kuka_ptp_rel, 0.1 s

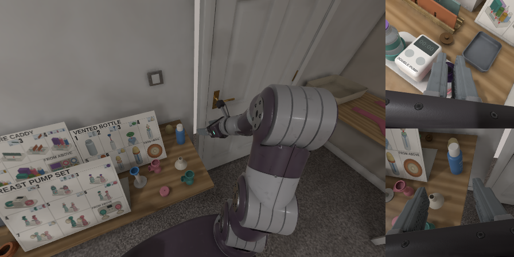R joints 32 0 13 130 90 38 50, 443 -268 318, 73 26 -64, 35 -94 1, 64. L joints 70 52 20 68 100 33 52, 387 740 153, 71 40 -57, 49 -87 1, 13. Torso joints 748. Base. Camera 17 -28 806, 65 -27 -71, -38 -93 0

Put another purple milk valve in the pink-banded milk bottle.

L: PTP_REL {A1 -0.06, A2 0.64, A3 0.21, A4 -0.60, A5 0.45, A6 0.01, A7 -0.48}
L: GRIP(9.0)
